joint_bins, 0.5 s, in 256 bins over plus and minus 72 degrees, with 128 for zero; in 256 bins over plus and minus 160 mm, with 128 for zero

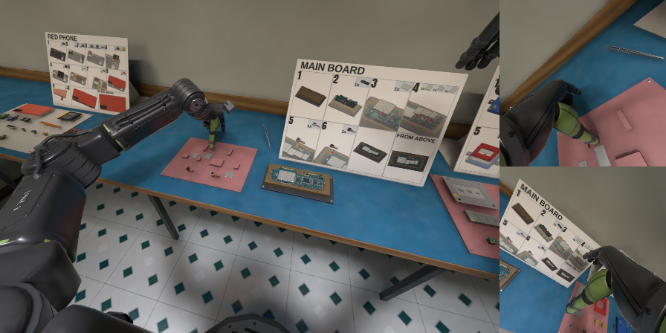R joints 113 43 -67 81 -102 101 -144, 534 -253 326, 0 0 -100, 100 0 0, 96, tips 15 -12 123, 21 106 124, 4 106 125, -13 107 122, -28 104 102. L joints 75 47 -67 82 58 -69 35, 626 290 28, 0 0 -100, -100 -2 0, 66, tips 15 9 124, 15 -101 125, 6 -44 74, -10 -40 66, -21 -39 60. Torso joints 229. Base. Head 16 44. Camera 102 23 442, 69 20 -70, 27 -96 0

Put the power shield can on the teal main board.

128 128 128 128 128 128 128 255 128 128 128 128 128 128 128 128 128 128 128 128 128 128 128 124 143 127 153 128 125 140 80 128 115 115 129 144 115 128 128 128 128 128 128 128 128 128 129 128 128 128 128 128
